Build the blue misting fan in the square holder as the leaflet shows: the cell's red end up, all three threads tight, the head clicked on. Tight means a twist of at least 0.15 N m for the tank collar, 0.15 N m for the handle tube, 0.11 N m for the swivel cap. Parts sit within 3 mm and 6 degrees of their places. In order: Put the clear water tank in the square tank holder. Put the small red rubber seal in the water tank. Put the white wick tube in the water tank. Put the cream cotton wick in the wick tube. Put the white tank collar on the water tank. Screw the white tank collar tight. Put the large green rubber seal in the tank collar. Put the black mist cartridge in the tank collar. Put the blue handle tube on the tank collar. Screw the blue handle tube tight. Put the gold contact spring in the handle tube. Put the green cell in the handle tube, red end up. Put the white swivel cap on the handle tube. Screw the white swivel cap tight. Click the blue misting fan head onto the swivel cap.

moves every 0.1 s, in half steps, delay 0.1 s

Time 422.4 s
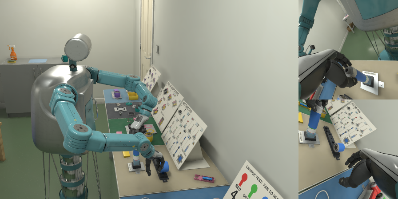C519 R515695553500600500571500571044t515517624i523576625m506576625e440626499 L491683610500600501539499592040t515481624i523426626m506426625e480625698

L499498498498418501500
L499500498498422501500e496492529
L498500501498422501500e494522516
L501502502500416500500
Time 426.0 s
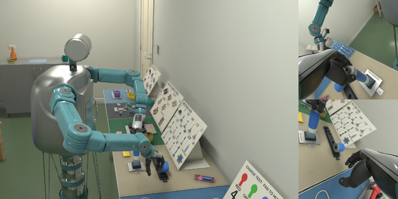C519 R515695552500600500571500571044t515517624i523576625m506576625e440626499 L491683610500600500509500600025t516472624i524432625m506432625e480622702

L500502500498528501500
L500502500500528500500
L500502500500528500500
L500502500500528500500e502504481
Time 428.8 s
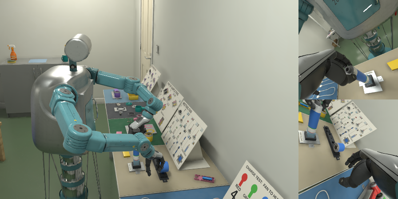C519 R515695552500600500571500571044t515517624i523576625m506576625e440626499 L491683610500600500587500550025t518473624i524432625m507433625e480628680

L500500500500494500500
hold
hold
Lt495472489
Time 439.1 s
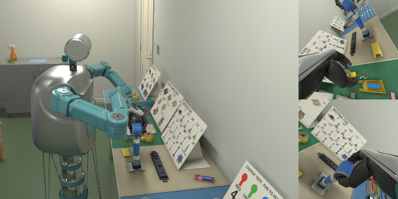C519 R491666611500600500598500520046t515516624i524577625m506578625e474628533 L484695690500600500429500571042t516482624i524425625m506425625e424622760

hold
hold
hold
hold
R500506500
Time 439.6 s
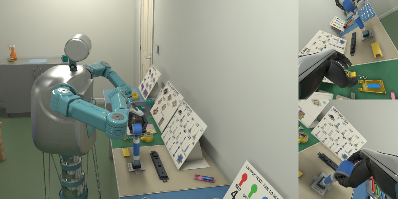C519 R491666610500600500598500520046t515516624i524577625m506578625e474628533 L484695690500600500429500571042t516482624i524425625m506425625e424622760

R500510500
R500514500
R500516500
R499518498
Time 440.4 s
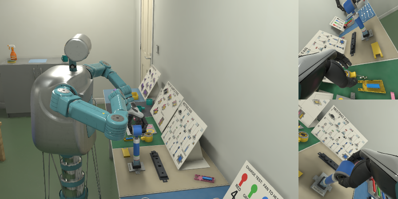C519 R491669611500600501598500520046t515516624i523577625m506577625e473629532 L484695690500600500429500571042t516482624i524425625m506425625e424622760

hold
hold
hold
R499512498
R499506498
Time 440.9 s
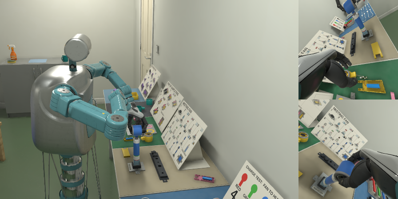C519 R491669611500600501598500520046t515516624i523577625m506577625e473629532 L483695690500600500429500571042t516482624i524425625m506425625e424622760

R499500498
R499496498
R500496500
hold
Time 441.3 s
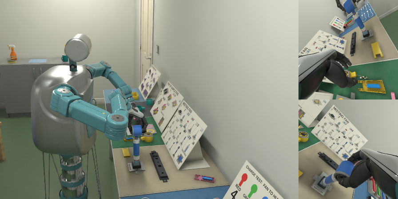C519 R491668610499600500598500520046t515516624i523577625m507578625e473629532 L484695690500600500429500571042t516482624i524425625m506425625e424622760

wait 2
R500498500
hold
R500502500
hold
R500502500
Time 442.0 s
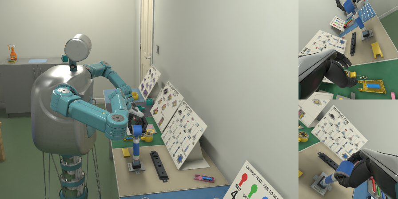C519 R491668610500600500598500520046t515516624i523577625m507578625e473629532 L484695690500600500429500571042t516482624i524425625m506425625e424622760

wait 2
Rt502519497i499490499m500490498
Rt500505500i500498500m500498500
Rt500499500i500501500m500501500
Rt500499500i500502500m500502500
Rt500499500i500502500m500502500
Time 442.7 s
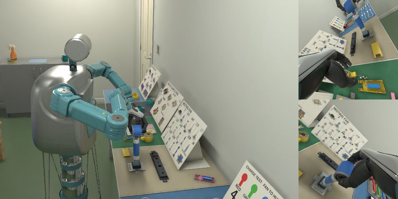C519 R491668610500600500598500520050t515514625i524578626m507579625e473629532 L484695690500600500429500571042t516482624i524425625m506425625e424622760

Rt500498500i500502500m500502500
Rt500493500i500506500m500506500
Rt500492500i500508500m500508500
Ri500506500m500506500
Rt500497500
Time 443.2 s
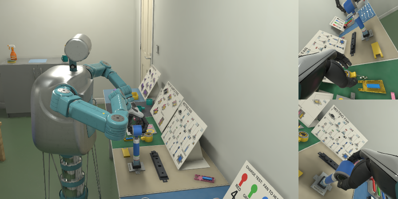C519 R491668610500600500598500520065t515507625i524587626m507587625e473629532 L484695690500600500429500571042t516482624i524425625m506425625e424622760

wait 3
Rt501501500
R500496500
R500484500e504484500
R500466500e505474502
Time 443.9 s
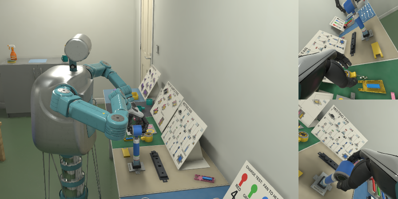C519 R491667610500600500598500520066t515506625i524587626m507587625e474628533 L484695690500600500429500571042t516482624i524425625m506425625e424622760

R499444498e507464501
R504430489
R513438465
R524456438
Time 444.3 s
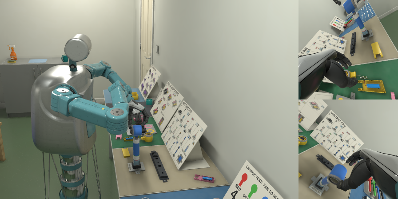C519 R492654607500600500598500520066t515506625i524587626m507587625e473620530 L484695690500600500429500571042t516482624i524425625m506425625e424622760

R532474412
R536488402
R535502409
R526512428
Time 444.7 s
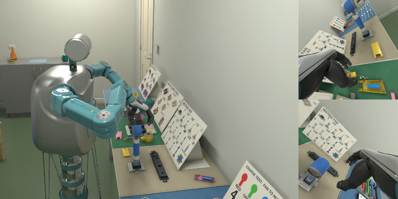C519 R499651589500600500598500520066t515506625i524587626m507587625e461619513 L484695690500600500429500571042t516482624i524425625m506425625e424622760

R515522457
R508524483
R503516496
hold
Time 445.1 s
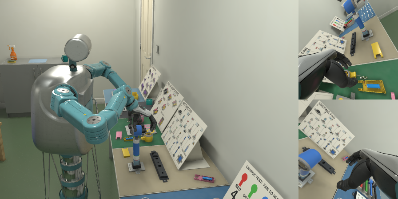C519 R501655583500600500598500520066t515506625i524587626m507587625e456621509 L484695690500600500429500571042t516482624i524425625m506425625e424622760

hold
hold
hold
hold
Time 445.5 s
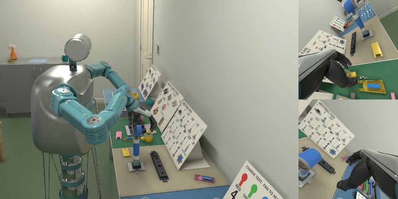C519 R501655583500600500598500520066t515506625i524587626m507587625e456621509 L484695690500600500429500571042t516482624i524425625m506425625e424622760

hold
hold
hold
hold
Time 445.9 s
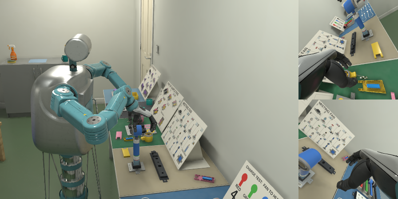C519 R501655583500600500598500520066t515506625i524587626m507587625e456621509 L484695690500600500429500571042t516482624i524425625m506425625e424622760

done
